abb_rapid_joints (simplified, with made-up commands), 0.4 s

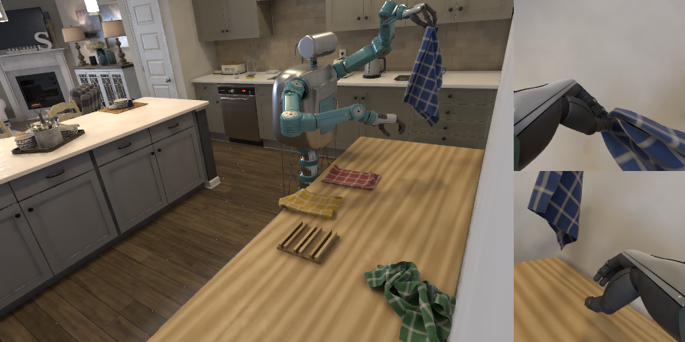R joints 65 65 -65 116 56 -32 50, 532 -186 1078, 24 48 -85, 90 22 38, 34, tips 15 22 124, 21 71 125, 4 72 125. L joints 120 18 -61 79 47 -75 29, 597 57 1501, 72 1 -69, -64 39 -66, 0, tips 15 -35 125, 21 -48 125, 4 -50 126. Torso joints 355. Base. Camera 883 -1659 1616, -56 71 -43, 81 57 -11
T_ROB_R: MoveAbsJ [65.3,64.9,-65.0,115.9,56.1,-32.2,49.5], v10, fine, tool0;
T_ROB_R: g_MoveTo 34.3;
T_ROB_R: Set_thumb [15.1,22.1,124.3];
T_ROB_R: Set_index [21.2,71.1,125.1];
T_ROB_R: Set_middle [3.7,71.6,125.4];
T_ROB_L: MoveAbsJ [120.2,17.6,-60.8,78.9,46.6,-74.6,29.3], v10, fine, tool0;
T_ROB_L: g_MoveTo 0.0;
T_ROB_L: Set_thumb [14.8,-34.6,125.4];
T_ROB_L: Set_index [21.2,-48.1,124.8];
T_ROB_L: Set_middle [4.4,-49.5,125.7];
Set_torso [354.7];
Set_base [0.0,0.0,0.0];

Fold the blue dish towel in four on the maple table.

T_ROB_R: g_MoveTo 34.8;
T_ROB_R: Set_thumb [15.5,21.5,124.6];
T_ROB_R: Set_middle [3.7,71.8,125.4];
T_ROB_L: Set_thumb [16.9,-58.9,116.5];
T_ROB_L: Set_index [19.4,-35.4,119.3];
T_ROB_L: Set_middle [4.8,-43.1,122.0];
